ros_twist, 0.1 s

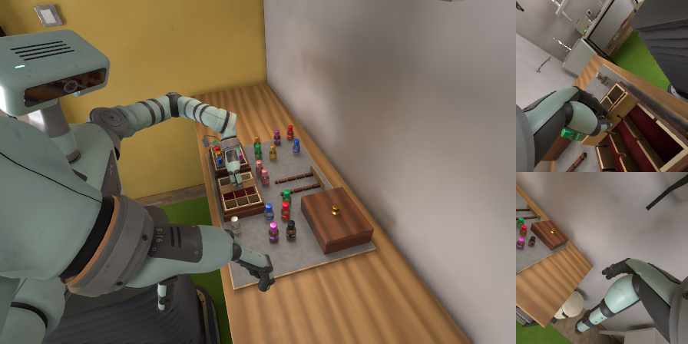R 336 -408 419, 0 0 -100, 100 0 0, 81, tips 13 -10 103, 18 89 104, 3 90 105. L 431 117 84, 7 -5 -100, 3 100 -5, 1, tips 13 -33 104, 18 -46 105, 3 -46 105. Base. Camera 361 -557 685, 16 75 -64, 96 -27 -7

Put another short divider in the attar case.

right_twist: {linear: {x: 0.000, y: 0.000, z: 0.000}, angular: {x: 0.00, y: 0.00, z: 0.00}}
right_gripper: {position: 0.081}
right_thumb: {thumb_x: 0.000, thumb_y: 0.000, thumb_z: 0.000}
right_index: {index_x: 0.000, index_y: 0.000, index_z: 0.000}
right_middle: {middle_x: 0.000, middle_y: 0.000, middle_z: 0.000}
left_twist: {linear: {x: 0.004, y: 0.005, z: -0.005}, angular: {x: 0.00, y: 0.00, z: 0.00}}
left_gripper: {position: 0.000}
left_thumb: {thumb_x: 0.000, thumb_y: 0.000, thumb_z: 0.000}
left_index: {index_x: 0.000, index_y: 0.000, index_z: 0.000}
left_middle: {middle_x: 0.000, middle_y: 0.000, middle_z: 0.000}
cmd_vel: {linear: {x: 0.000, y: 0.000}, angular: {z: 0.00}}
